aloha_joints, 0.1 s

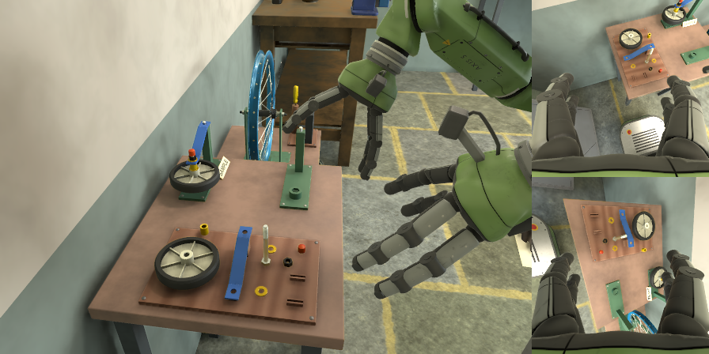R joints -8 -38 45 118 49 -114 52, 417 -98 999, 47 27 -84, 88 -10 46, 126, tips 18 -74 147, 18 74 147, -18 74 147, -18 -74 147. L joints -14 -63 30 143 22 -78 108, 340 133 1027, 69 -17 -70, -28 -96 -5, 126, tips 18 74 147, 18 -74 147, -18 -74 147, -18 74 147. Torso joints 779. Base. Camera 420 490 1333, 14 -82 -56, -99 -17 -1
[-0.243, -1.094, 0.532, 2.504, 0.382, -1.357, 1.888, 1.00, 0.018, 0.074, 0.147, 0.018, -0.074, 0.147, -0.018, -0.074, 0.147, -0.018, 0.074, 0.147, -0.146, -0.670, 0.778, 2.059, 0.858, -1.998, 0.906, 1.00, 0.018, -0.074, 0.147, 0.018, 0.074, 0.147, -0.018, 0.074, 0.147, -0.018, -0.074, 0.147, 0.779, 0.000, 0.000, 0.000]

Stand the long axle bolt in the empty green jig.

[-0.242, -1.094, 0.532, 2.504, 0.383, -1.357, 1.887, 1.00, 0.018, 0.074, 0.147, 0.018, -0.074, 0.147, -0.018, -0.074, 0.147, -0.018, 0.074, 0.147, -0.168, -0.608, 0.790, 1.996, 0.874, -2.059, 0.798, 1.00, 0.018, -0.074, 0.147, 0.018, 0.074, 0.147, -0.018, 0.074, 0.147, -0.018, -0.074, 0.147, 0.779, 0.000, 0.000, 0.000]
